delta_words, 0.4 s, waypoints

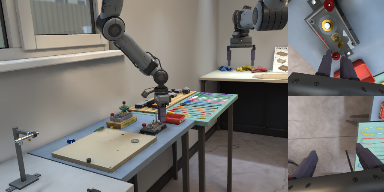R 453 140 1260, 0 100 0, -92 0 40, 94. L 67 389 1249, -1 100 0, -23 0 97, 24. Base. Camera 1239, -1 21 98, 100 6 0

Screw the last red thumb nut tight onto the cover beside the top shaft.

R right 0 L down 1 ccw 32 close 24 B500500500
